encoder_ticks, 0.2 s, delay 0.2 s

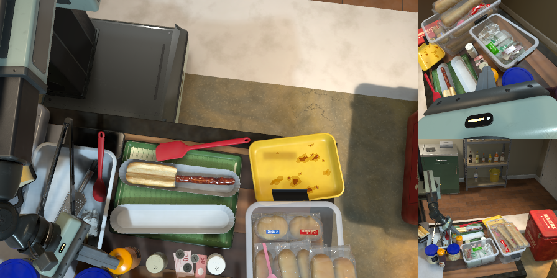R joints 84 121 41 -73 108, 286 -695 194, 66 -22 -72, -32 -95 0, 0. Torso joints 628. Camera 476 -612 1070, -3 22 -97, 99 13 0
3003,121,2519,1218,3280,0,628

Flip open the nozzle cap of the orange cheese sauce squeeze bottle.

3010,119,2527,1213,3274,0,628
